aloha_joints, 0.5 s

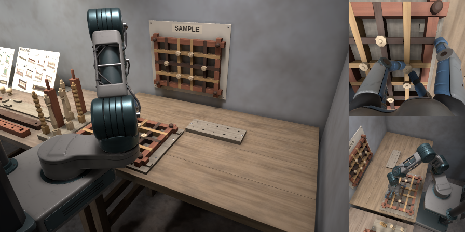R joints 56 -101 30 103 0 47 83, 436 139 863, 0 0 -100, 78 -62 0, 18, tips 0 -18 156, 97 0 156, 0 19 156, -97 0 156. Torso joints 572. Base. Camera -240 -611 1410, 71 51 -48, 56 -82 -3
[0.985, -1.759, 0.525, 1.795, -0.001, 0.821, 1.444, 0.11, 0.000, -0.018, 0.156, 0.097, 0.000, 0.156, 0.000, 0.019, 0.156, -0.097, 0.000, 0.156, 0.572, 0.000, 0.000, 0.000]

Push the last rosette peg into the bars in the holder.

[0.983, -1.758, 0.552, 1.804, -0.001, 0.784, 1.445, 0.02, 0.000, 0.003, 0.144, 0.098, 0.000, 0.156, 0.000, -0.015, 0.133, -0.097, 0.000, 0.156, 0.572, 0.000, 0.000, 0.000]
